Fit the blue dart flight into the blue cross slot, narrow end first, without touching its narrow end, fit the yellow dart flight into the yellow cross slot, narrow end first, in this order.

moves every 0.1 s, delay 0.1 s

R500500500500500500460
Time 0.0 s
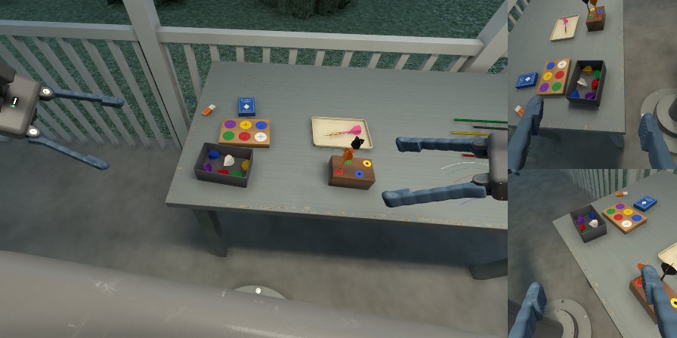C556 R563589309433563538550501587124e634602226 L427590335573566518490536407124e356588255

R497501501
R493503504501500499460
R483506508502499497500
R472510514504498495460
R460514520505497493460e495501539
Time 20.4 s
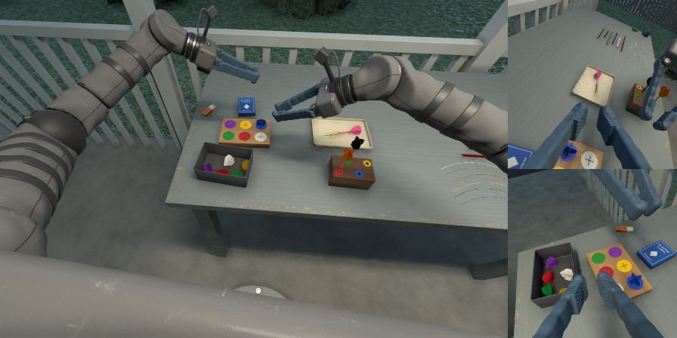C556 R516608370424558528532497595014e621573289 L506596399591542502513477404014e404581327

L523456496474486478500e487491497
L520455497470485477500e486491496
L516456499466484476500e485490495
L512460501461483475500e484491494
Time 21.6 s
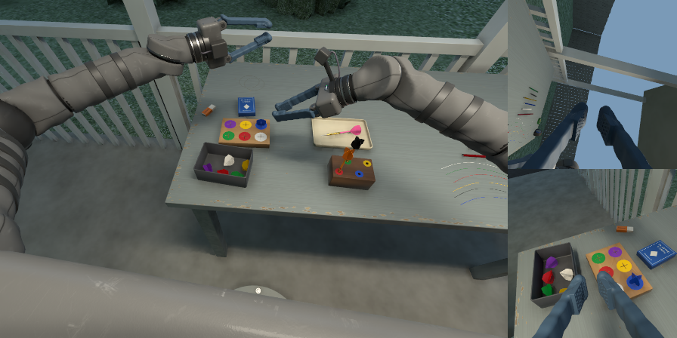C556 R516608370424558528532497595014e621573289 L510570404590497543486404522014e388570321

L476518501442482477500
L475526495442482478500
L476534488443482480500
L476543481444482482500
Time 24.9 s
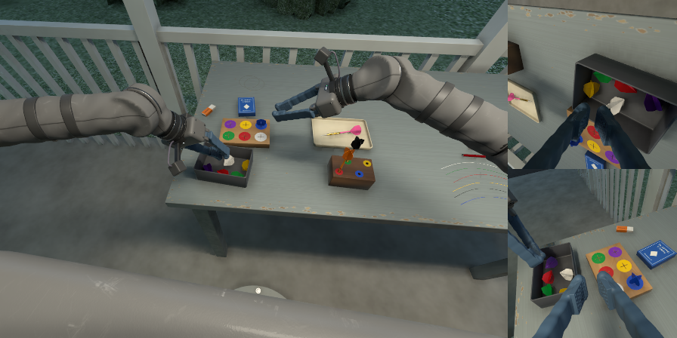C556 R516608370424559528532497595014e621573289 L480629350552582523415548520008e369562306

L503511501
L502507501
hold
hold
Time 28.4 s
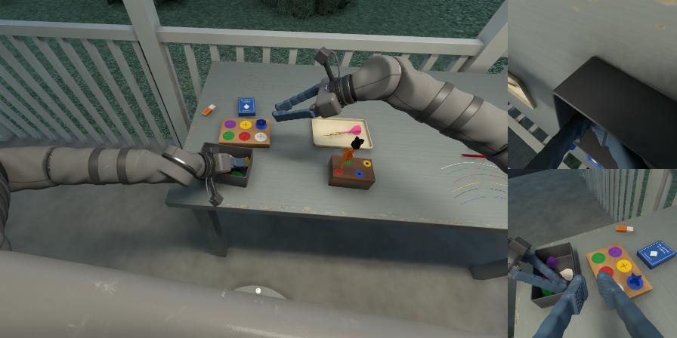C556 R516608370424558528532497595014e621573289 L491646356550569552415549519000e378582308

L492458496497498499500
L493458500493496497500e491472503
L495467507488492494500e495473506
L497477514484490493500e500477509
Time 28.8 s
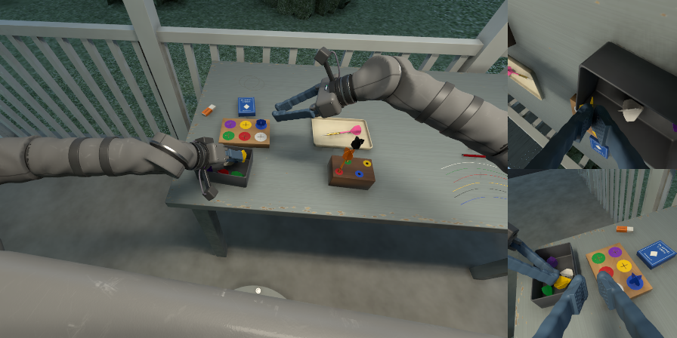C556 R516608370424558528532497595014e621573289 L489634355550570550415551514000e374575308

L499487519481488492500
L500491521480488491500
L501493522480488491500
L501495522480488491500
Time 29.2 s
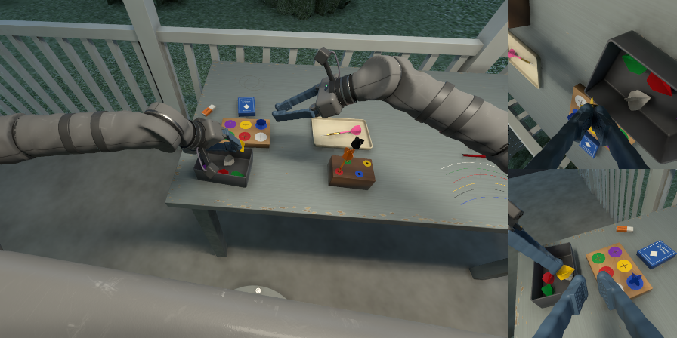C556 R516608370424559528532497595014e621573289 L488629361551576542419558492000e376570311

L501495522480488491500
L501495522480487491500
L501495522480487491500
L501496522480487491500
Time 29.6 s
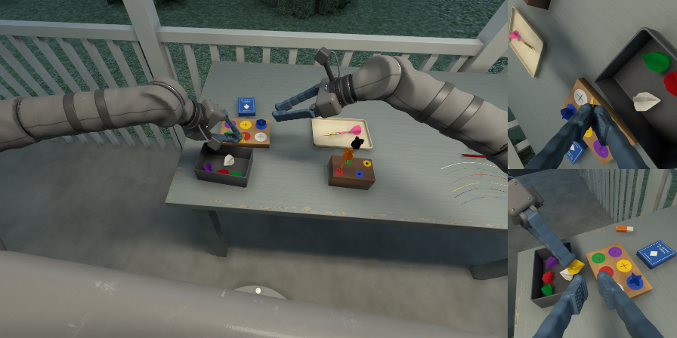C556 R516608370424559528532497595014e621573289 L489627368553579531428561468000e379567314

L501497522480488491500
L500497522480488491500
L501497522480488491500
L501497522480487491500
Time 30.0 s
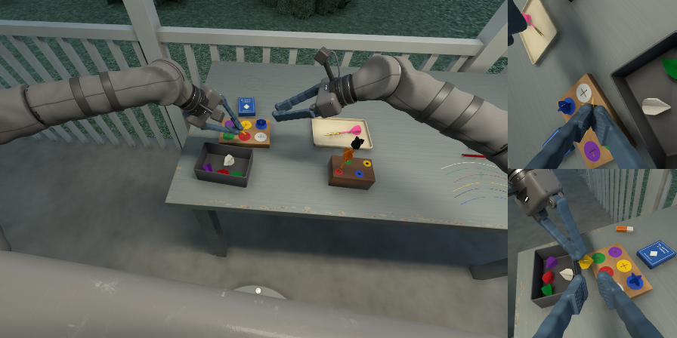C556 R516608370424559528532497595014e621573289 L489627375557580521439557445000e382567318

L501498522480487491500
L501498522480487491500
L501499522480487491500
L501499522480487491500
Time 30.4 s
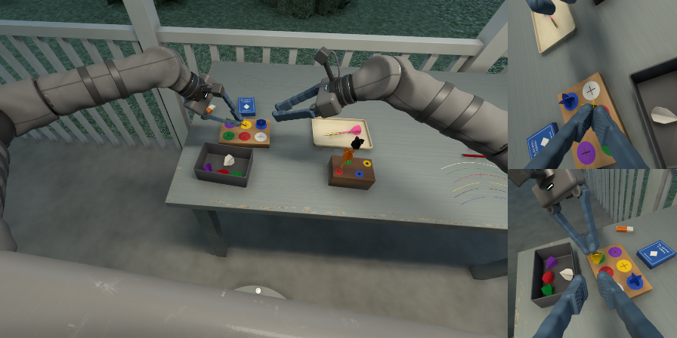C556 R516608370424559528532497595014e621573289 L490626382562578511454547425000e387568321

L501499522480487491500
L501499522480488491500
L501500522480488491500
L501501522480488491500
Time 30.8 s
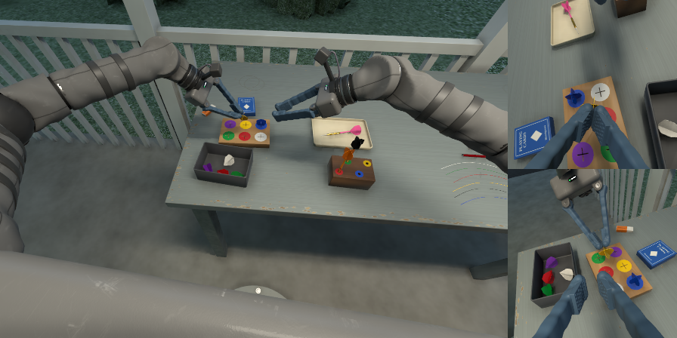C556 R516608370424559528532497595014e621573289 L490625389568573502469532410000e393570324

L501502522480487491500
L501505523481487492500
L501513522482488492500
L502522519483489493500e528522507
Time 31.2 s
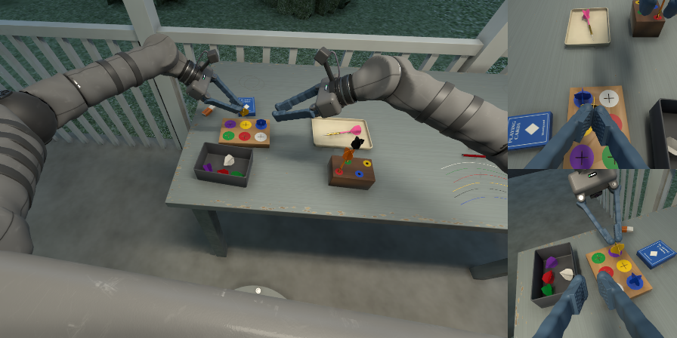C556 R516608370424559528532497595014e621573289 L491626396575566496484512402000e400573328

L501530513488492495500e526530502
L501535507e521530499
L500532503
L500525501
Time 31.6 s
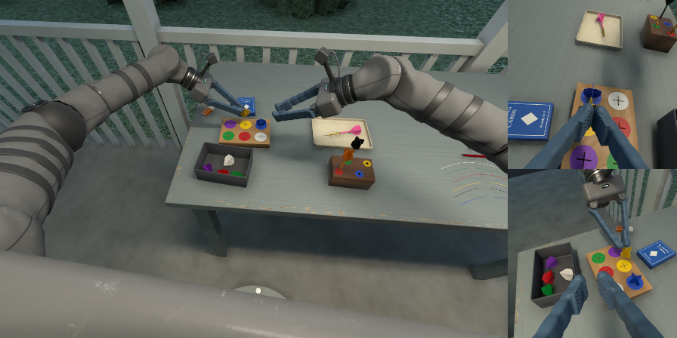C556 R516608370424559528532497595014e621573289 L491635400579562494493500400000e408582328

L500515500
hold
hold
hold
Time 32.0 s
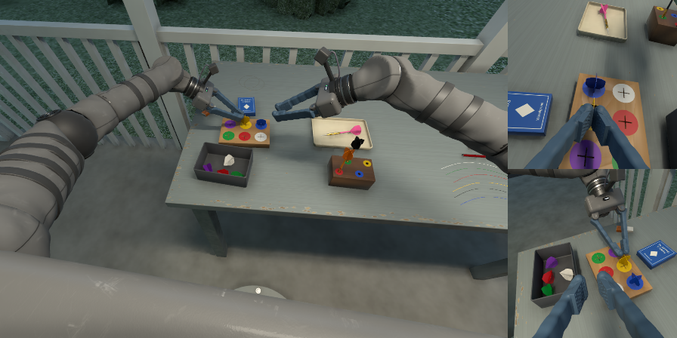C556 R516608370424559528532497595014e621573289 L491640400579562495493500400000e409583328

hold
hold
hold
hold
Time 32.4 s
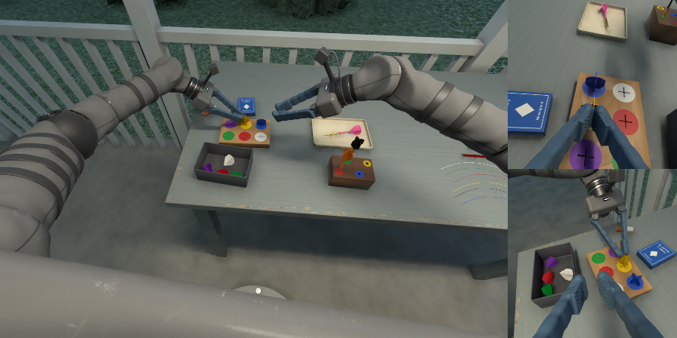C556 R516608370424558528532497595014e621573289 L491641400578562495493500400000e409583328

L500499500500500497500
L501499500500500494500
L501500500499500492500e505513496
L501501500499500492500e507515496
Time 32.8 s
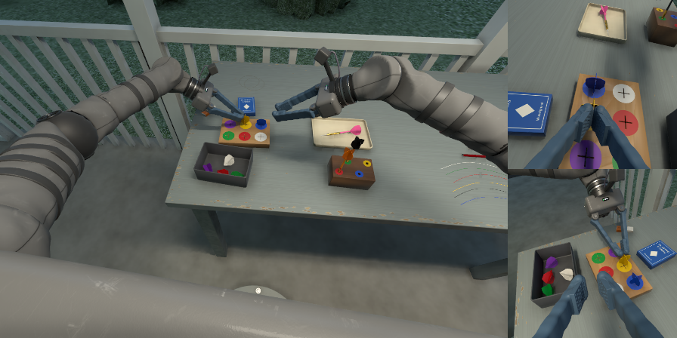C556 R516608370424558528532497595014e621573289 L491640400580559495493500400000e410585327

hold
L500501500500500497500
L500500500
hold
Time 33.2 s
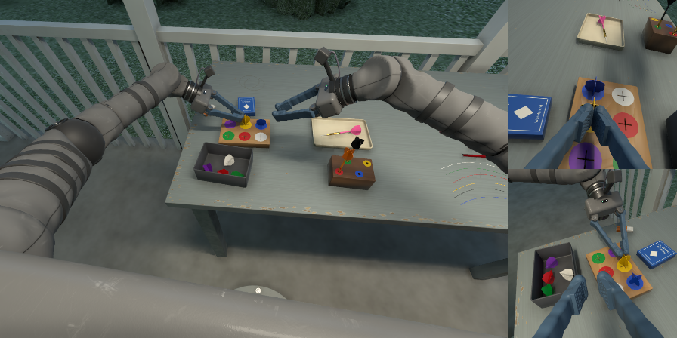C556 R516608370424559528532497595014e621573289 L491640400584554494493500400000e411588326

hold
hold
L500500500
L501500500
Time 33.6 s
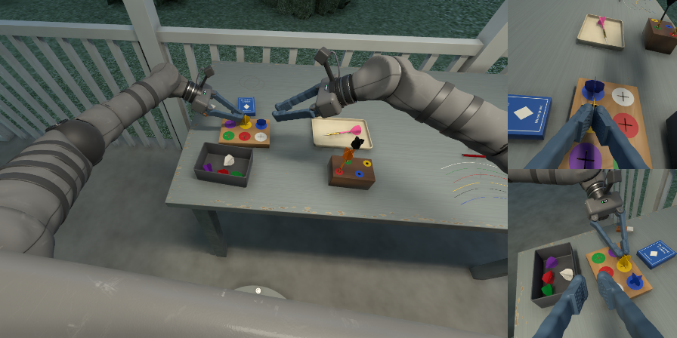C556 R516608370424558528532497595014e621573289 L492640400584554494493500400000e411588326

Le502503499
hold
hold
hold
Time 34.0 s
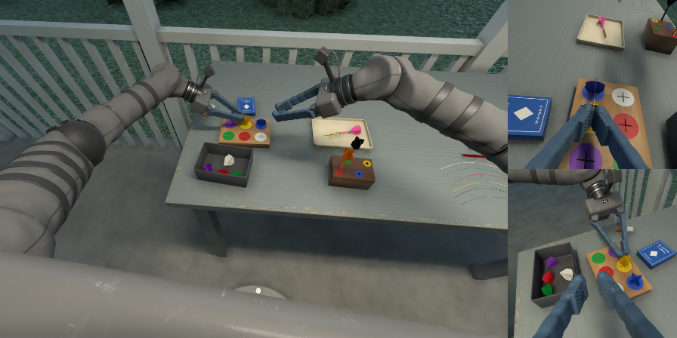C556 R516608370424558528532497595014e621573289 L492640400584554494493500400000e411589326

hold
hold
hold
hold
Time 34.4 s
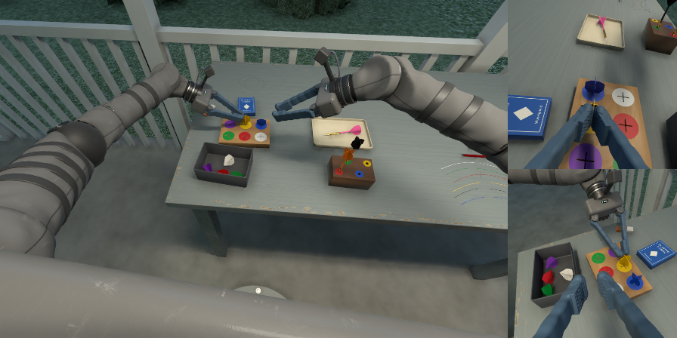C556 R516608370424558528532497595014e621573289 L492640400584554494493500400000e411589326

hold
hold
hold
hold
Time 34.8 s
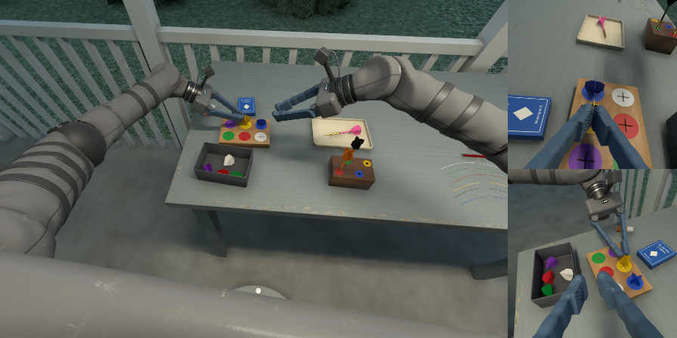C556 R516608370424558528532497595014e621573289 L492640400584554494493500400000e411589326

L500501500
L500503500
L500505500
L500506500
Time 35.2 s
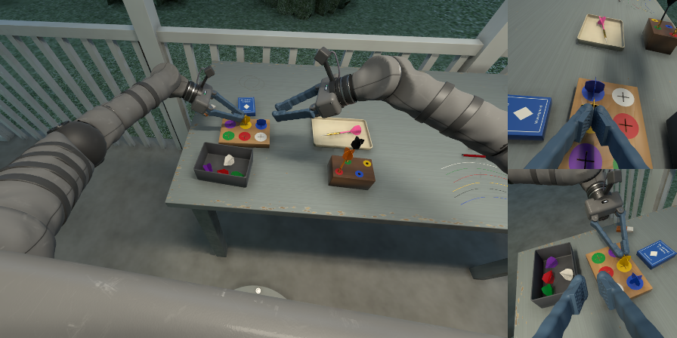C556 R516608370424559528532497595014e621573289 L492641400584554494493500400000e412589326

L500506500
L500505500
L500505500
L500505500
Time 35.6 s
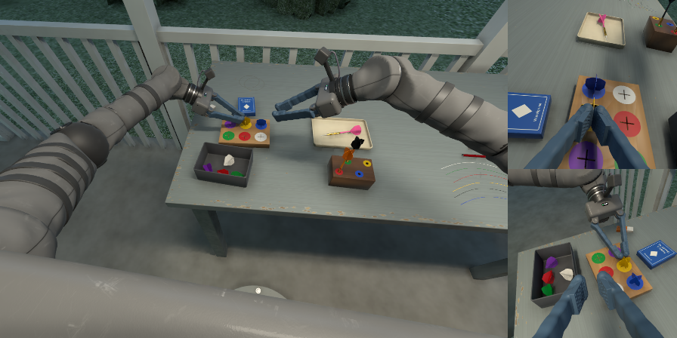C556 R516608370424559528532497595014e621573289 L492643400584554494493500400000e413590326

L500505500
hold
hold
hold
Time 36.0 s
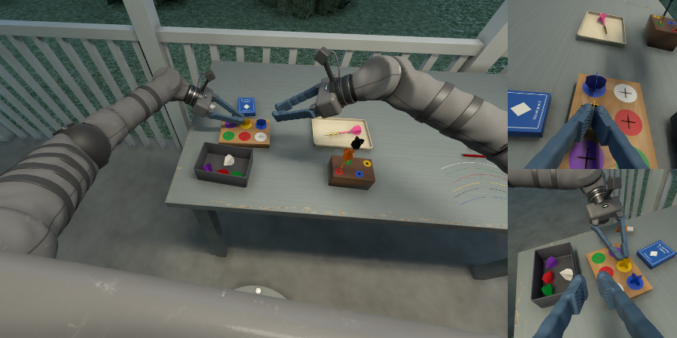C556 R516608370424559528532497595014e621573289 L492644400584554494493500400000e413590326

hold
hold
L500501499500500501510
L500501499500500501508
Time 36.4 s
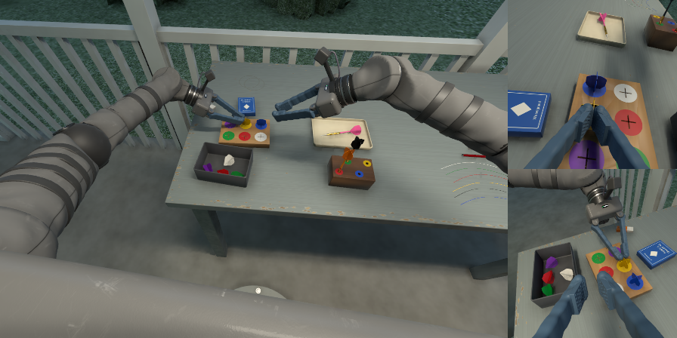C556 R516608370424558528532497595014e621573289 L492644400584554494493500400000e413590326

hold
hold
L499499500
L497494501
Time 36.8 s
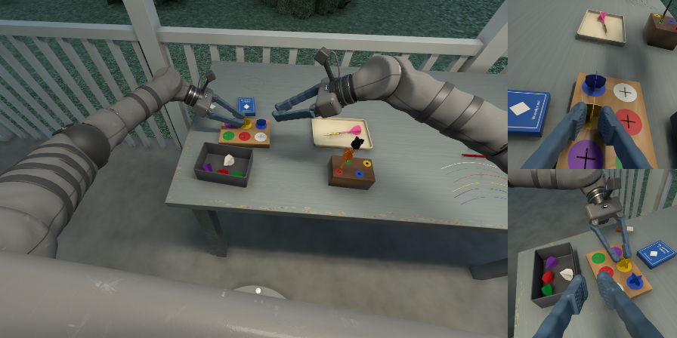C556 R516608370424558528532497595014e621573289 L492644400584554494493500400014e413590326

L495487501500500500503
L490476501
L485467501500500499524
L476456501
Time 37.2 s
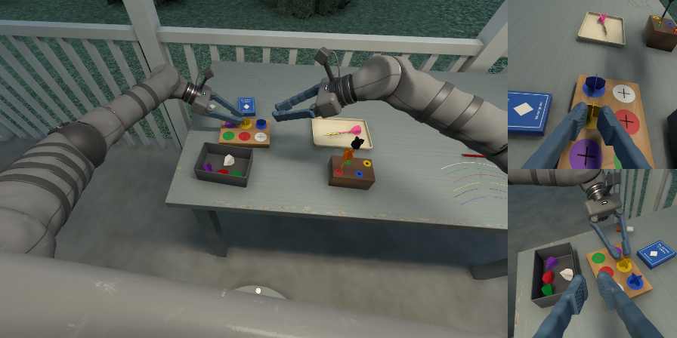C556 R516608370424558528532497595014e621573289 L490639400584554494493500400014e409588326

L469450501500501500540e475483496
L467448501
L469452501499501500507
L476464501
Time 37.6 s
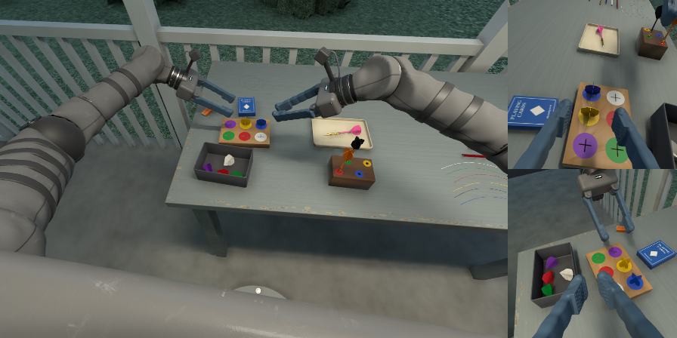C556 R516608370424558528532497595014e621573289 L481624401584554494493500400058e401582325

L483475501
L491486501
hold
hold
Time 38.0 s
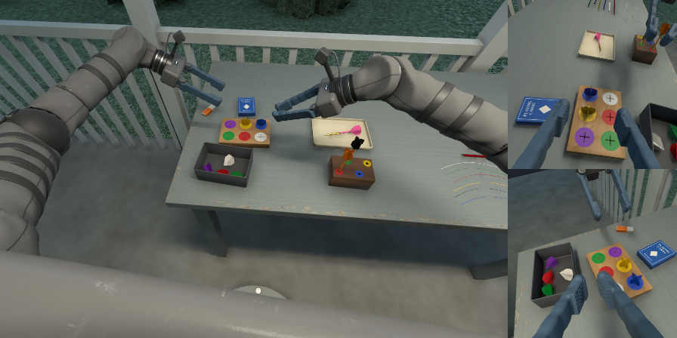C556 R516608370424558528532497595014e621573289 L475616401584554494493499400060e399579325

hold
hold
hold
hold
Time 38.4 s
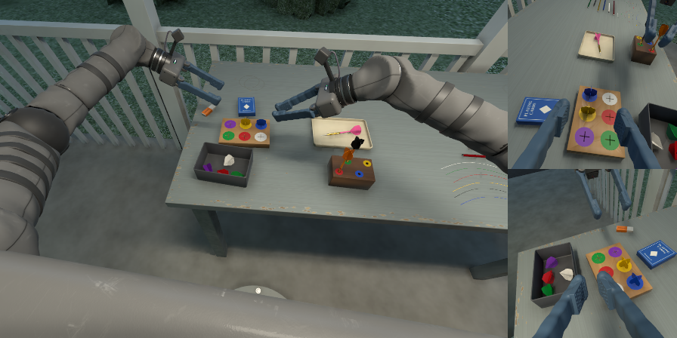C556 R516608370424559528532497595014e621573289 L475616401584554493492499400060e399579325

hold
hold
hold
hold
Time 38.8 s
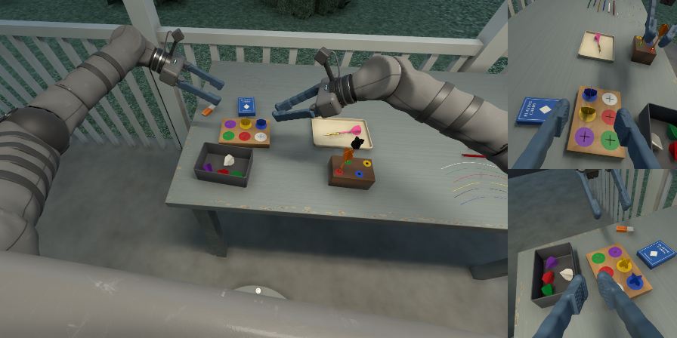C556 R516608370424558528532497595014e621573289 L475616401584554493492499400060e399579325

done
